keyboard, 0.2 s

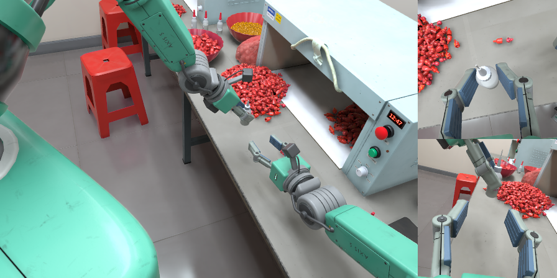R 161 573 555, -42 10 90, 91 1 42, 50. L 126 563 657, 65 73 22, 32 0 -95, 26. Camera 699, 3 71 70, 100 -5 0

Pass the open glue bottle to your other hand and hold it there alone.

R> a6 f8 w27 e4 L> d3 r3 x2
